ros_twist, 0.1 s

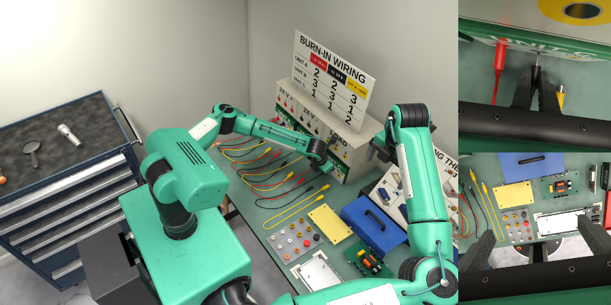R 645 -96 1216, 0 0 -100, 0 -100 0, 110. L 738 192 847, 40 0 -92, 1 -100 0, 11. Base. Camera 1 -417 2004, 29 60 -75, 86 -50 -7

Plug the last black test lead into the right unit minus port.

right_twist: {linear: {x: 0.000, y: 0.000, z: 0.000}, angular: {x: 0.00, y: 0.00, z: 0.00}}
right_gripper: {position: 0.110}
left_twist: {linear: {x: 0.050, y: -0.003, z: 0.003}, angular: {x: 0.00, y: 0.00, z: 0.00}}
left_gripper: {position: 0.007}
cmd_vel: {linear: {x: 0.000, y: 0.000}, angular: {z: 0.00}}
